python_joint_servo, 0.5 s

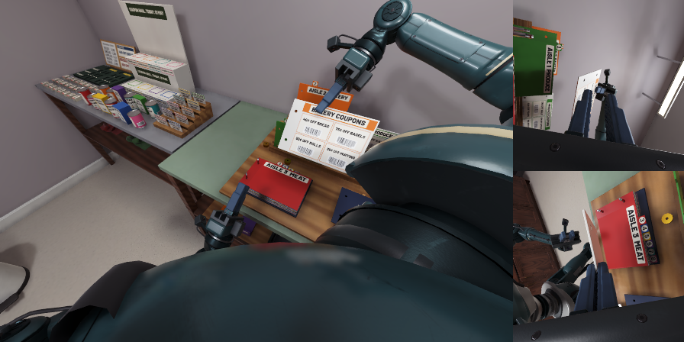R joints 75 99 -63 98 134 -94 -12, 336 -423 284, 8 64 -76, 34 -74 -58, 2. L joints 45 11 -106 90 74 57 -124, 334 -172 136, 37 -78 50, -21 45 87, 18. Torso joints 390. Base. Head -35 49. Camera 93 -45 515, 54 -38 -75, -58 -81 0
right.servo_j([1.304, 1.720, -1.096, 1.712, 2.334, -1.637, -0.207])
right.gripper.move(0.002)
left.servo_j([0.790, 0.193, -1.857, 1.578, 1.288, 0.989, -2.167])
left.gripper.move(0.018)
torso.move(0.390)
base.move(0.000, 0.000, 0.000)
head.move(-0.619, 0.852)

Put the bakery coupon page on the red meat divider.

right.servo_j([1.158, 1.541, -1.238, 1.743, 2.568, -1.374, -0.195])
right.gripper.move(0.000)
left.servo_j([0.793, 0.185, -1.848, 1.576, 1.296, 0.978, -2.171])
